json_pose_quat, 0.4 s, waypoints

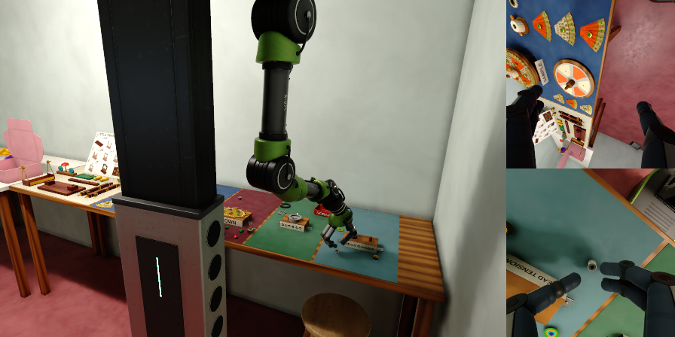R 381 -367 833, 0 0 -100, -60 80 0, 23, tips 0 -21 129, 12 20 131, -12 20 131. L 281 428 1048, 33 34 -88, -94 6 -33, 126, tips 0 75 145, 12 -74 147, -12 -74 147. Base. Camera -689 -454 1441, 89 36 -29, 38 -93 0
{"right": {"position": [0.381, -0.367, 0.833], "rotation": [0.000, 0.315, -0.949, 0.000], "gripper": 0.023, "thumb": [0.000, -0.021, 0.129], "index": [0.012, 0.020, 0.131], "middle": [-0.012, 0.020, 0.131]}, "left": {"position": [0.281, 0.428, 1.048], "rotation": [0.247, -0.685, 0.686, 0.004], "gripper": 0.126, "thumb": [0.000, 0.075, 0.145], "index": [0.012, -0.074, 0.147], "middle": [-0.012, -0.074, 0.147]}, "base": [0.000, 0.000, 0.000]}

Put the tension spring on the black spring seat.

{"right": {"position": [0.381, -0.368, 0.803], "index": [0.012, 0.019, 0.130]}, "left": {"position": [0.282, 0.427, 1.048]}}
